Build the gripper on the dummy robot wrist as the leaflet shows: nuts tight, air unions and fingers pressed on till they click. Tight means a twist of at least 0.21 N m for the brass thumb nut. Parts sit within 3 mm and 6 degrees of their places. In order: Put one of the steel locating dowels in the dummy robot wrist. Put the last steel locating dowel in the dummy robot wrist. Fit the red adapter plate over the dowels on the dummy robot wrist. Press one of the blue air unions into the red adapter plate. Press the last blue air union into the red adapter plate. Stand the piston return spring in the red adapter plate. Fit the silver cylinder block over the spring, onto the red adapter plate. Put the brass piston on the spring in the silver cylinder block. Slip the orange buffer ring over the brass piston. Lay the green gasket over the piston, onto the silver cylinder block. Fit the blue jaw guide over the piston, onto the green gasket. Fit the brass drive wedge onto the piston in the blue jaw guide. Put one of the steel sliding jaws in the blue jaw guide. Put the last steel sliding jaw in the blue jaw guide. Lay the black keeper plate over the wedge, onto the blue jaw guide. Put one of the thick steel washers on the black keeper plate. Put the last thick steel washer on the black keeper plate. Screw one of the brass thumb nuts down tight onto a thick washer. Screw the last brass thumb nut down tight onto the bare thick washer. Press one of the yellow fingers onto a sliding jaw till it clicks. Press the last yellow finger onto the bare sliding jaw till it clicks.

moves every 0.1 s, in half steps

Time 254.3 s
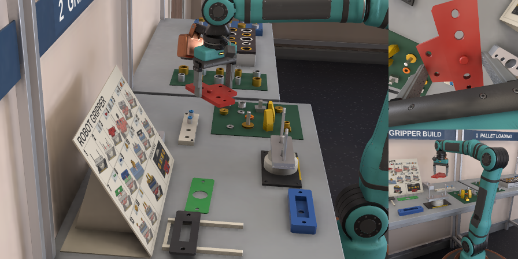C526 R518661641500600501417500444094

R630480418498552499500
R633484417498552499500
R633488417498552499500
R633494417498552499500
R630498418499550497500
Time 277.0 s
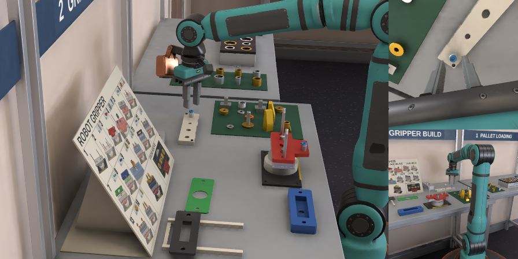C526 R501690682500600499429500429030

hold
R503508499502500501500
R503516499
R503528499
R501534498
R501534498
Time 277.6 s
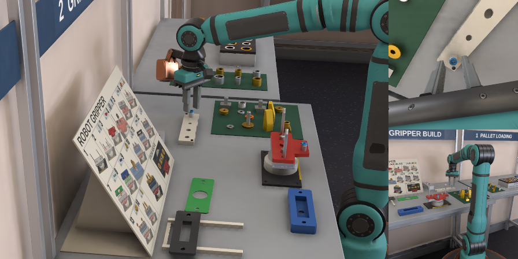C526 R501693682500600500429500429030

R501530498
hold
hold
hold
R503498499
R503498499499500502471
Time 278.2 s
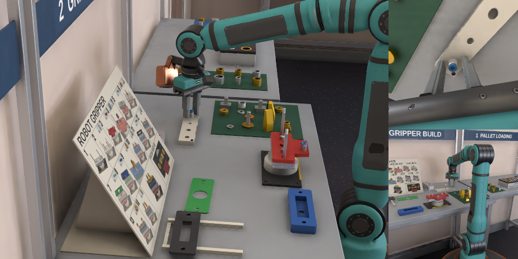C526 R501697682500600500429500429030

hold
hold
hold
hold
hold
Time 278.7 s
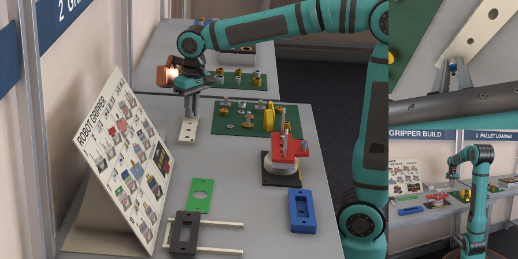C526 R501698682499600500429499429014

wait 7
R503496499
hold
hold
R503486499
R501474498
R503448497
R508426492
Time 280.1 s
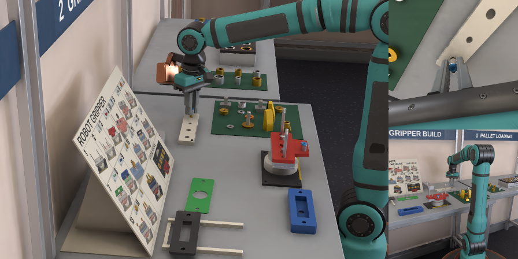C526 R501695682499600500429499429014

R521402481
R538388466
R557386448
R571394434
R582408424
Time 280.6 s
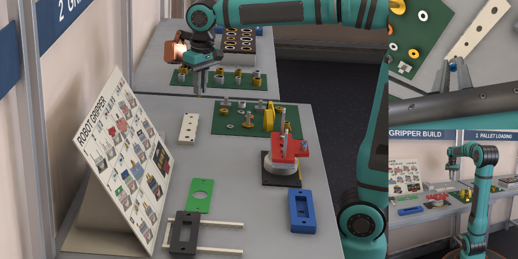C526 R508674675499600500429499429014

R589420418
R595432414
R598440411
R601450408
R604456407
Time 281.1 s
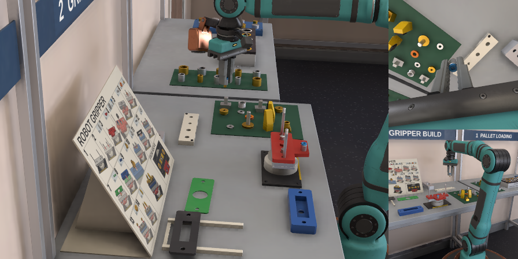C526 R526661658499600500429500429014

R605464405
R606468403
R607476404
R608482402
R608488402
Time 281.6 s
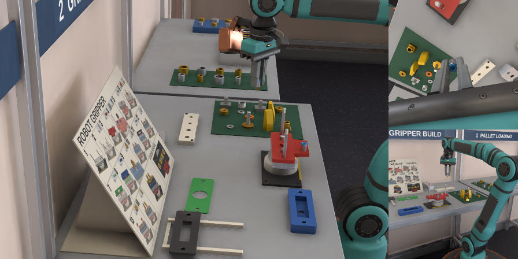C526 R545655641499600501429500429014

R608496402
R605514405
R598536411
R587566422
R572590432
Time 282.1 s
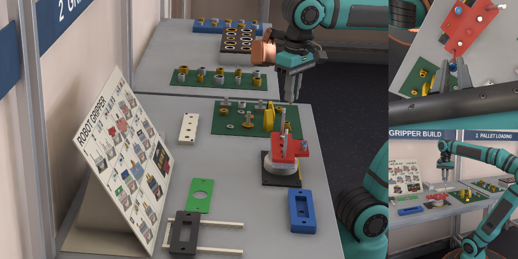C526 R566658620499600501429500429014

R553604451
R535604467
R519586482
R508564490
R504536495
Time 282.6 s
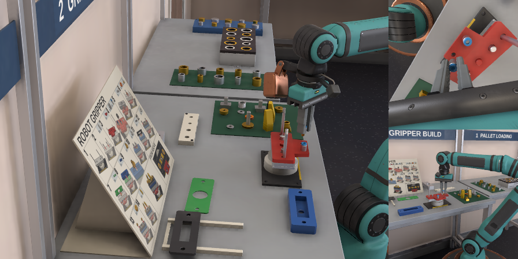C526 R574677613499600500429500429014

hold
hold
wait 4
R498500499
hold
hold
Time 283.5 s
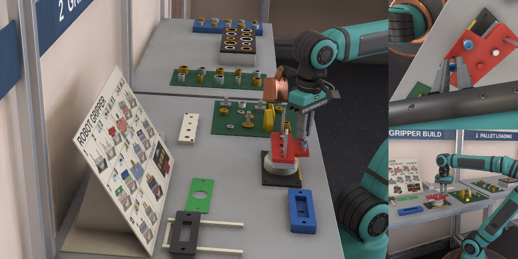C526 R574679613499600500429499429014

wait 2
R500500500
R502504501
R502508501
R502510501
R500512500
